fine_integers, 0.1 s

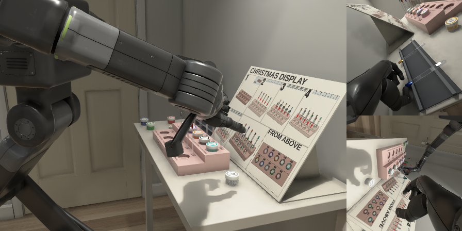R 534 -216 177, 71 50 -50, -58 81 0, 25, tips 15 19 125, 15 75 126, 6 43 74, -10 40 66, -21 39 59. L 505 422 23, 4 -7 -100, -42 90 -8, 9, tips 18 -30 106, 18 -64 108, 7 -43 74, -10 -40 66, -21 -39 60. Base. Camera 488 -840 367, -13 96 -26, 99 13 0
53387,-21557,17702,-6476,20175,3669,2531,1505,1891,12485,1487,7494,12572,611,4349,7423,-980,4033,6584,-2105,3886,5940,50492,42232,2280,-6706,30442,-1182,919,1770,-2957,10649,1769,-6419,10811,651,-4333,7385,-972,-4019,6602,-2128,-3903,5963,0,0,0

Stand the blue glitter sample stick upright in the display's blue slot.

53343,-21577,17726,-6475,20160,3671,2555,1524,1900,12487,1478,7464,12568,603,4365,7451,-986,4042,6573,-2074,3884,5932,50398,42307,1983,-6723,30423,-1091,913,1772,-2938,10659,1769,-6401,10810,647,-4345,7328,-976,-4019,6537,-2060,-3891,5902,8,-1,-1
